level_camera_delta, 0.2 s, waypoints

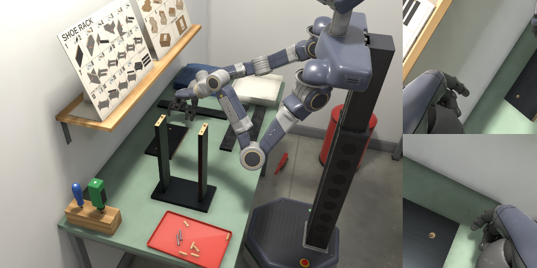R -116 1032 1463, -9 97 -22, -94 0 35, 55, tips 15 -1 124, 15 94 125, 6 43 75, -10 40 66, -21 39 60. L -71 802 1162, -27 96 -7, 77 17 -62, 55, tips 15 1 125, 15 -94 126, 6 -43 74, -10 -40 66, -21 -39 60. Base. Camera 1093, 0 62 79, 100 0 0

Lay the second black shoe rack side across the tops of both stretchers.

R500500500500500500501t500500500i500500500m500500500r500500500l500500500 L500500500500500500501t500500500i500500500m500500500r500500500l500500500 B500500500
